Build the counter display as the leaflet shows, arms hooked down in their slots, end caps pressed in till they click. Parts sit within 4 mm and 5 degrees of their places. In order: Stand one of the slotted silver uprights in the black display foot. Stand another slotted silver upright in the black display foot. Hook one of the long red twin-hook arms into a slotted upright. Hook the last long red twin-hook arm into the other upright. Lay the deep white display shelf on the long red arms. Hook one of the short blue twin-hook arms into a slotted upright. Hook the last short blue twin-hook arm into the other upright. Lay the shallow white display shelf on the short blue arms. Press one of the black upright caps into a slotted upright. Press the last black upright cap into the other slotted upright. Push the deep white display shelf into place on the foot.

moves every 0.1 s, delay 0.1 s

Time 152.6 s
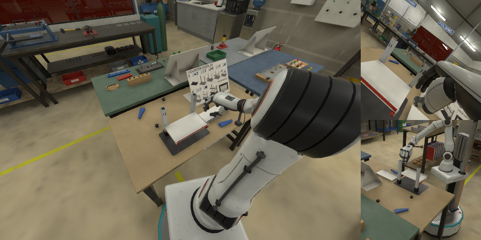C550 R546639383472591532437458565022t521545677i533588678m509588678r486557594l470555585e542532278 E489549

hold
hold
hold
Ri500501500
Rt500492502i500511503m499494495
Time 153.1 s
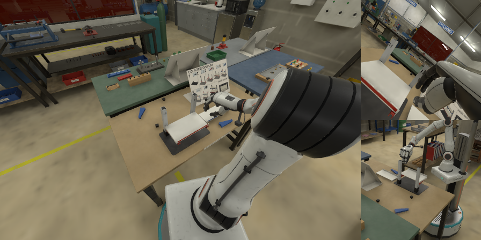C549 R546637388472591532437458565022t521545677i533588678m509588678r486557594l470555585e542530284 E489549

Rt500473504i497531505m498478476
Rt501459502i495546501m499475453
Rt501456498i491542496m501484448
Rt501466495i492527494m501496463
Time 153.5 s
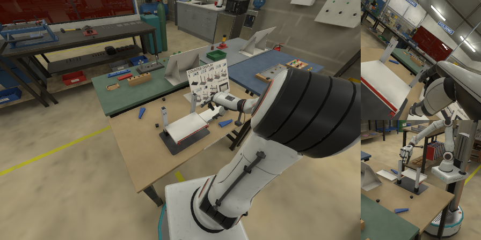C549 R546637388472591532437458565074t521503679i528636680m508561629r486557594l470555585e542530284 E489549

Rt500481496i494512496m501499482
Rm501499491
Rm500501493
Rm500501495
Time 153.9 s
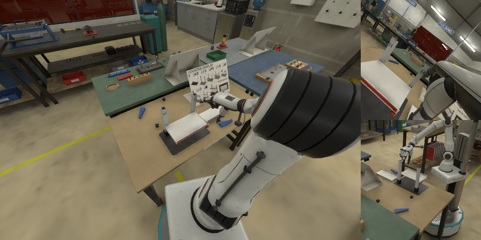C549 R546637388472591532437458565099t522485675i522648676m509561608r486557594l470555585e542530284 E489549

Rt500507502i500492502
R495497498500499499500t500512502i500486502
R488495497500497498500t500515501i500484501
R478491496500495496500t500510500i500488500
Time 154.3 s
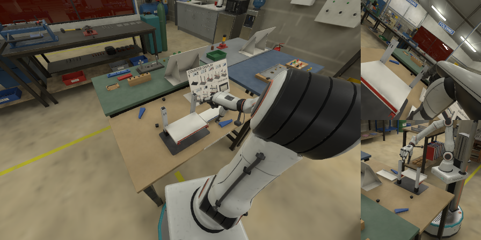C549 R543636388472591531435459564079t522497677i522633678m509562606r486557594l470555585e541530282 E489549

R468488496499492495500t500508499i500489500
R458486496498489493500t500510500i500488500
R452486498498488492500t500511500i500489500
R450489502498487492500t499511500i499489496
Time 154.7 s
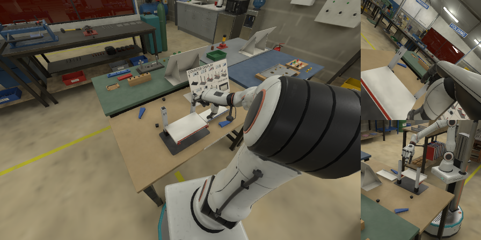C549 R527631387478594525422468554059t522510677i522618678m509562605r486557594l470555585e535529275 E489549

R450493507497486493500t500510500i500488488
R450498513496486493500t500509497i502488480
R450503518496487494500t500509492i502490484
R452508521496489495500t501510483i501497492
